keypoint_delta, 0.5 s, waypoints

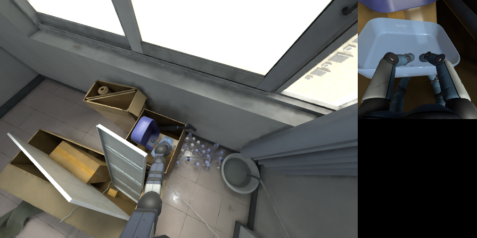R -97 926 172, 1 97 24, 98 -6 18, 51, tips 0 -20 147, 17 0 147, 0 47 147, -19 1 148. Base. Head 34 66. Camera 1486, 0 91 41, 100 0 0

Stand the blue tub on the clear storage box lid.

R515439492539489542486484532t500510495i485500492m499484497r517499490 B500500500 E499500
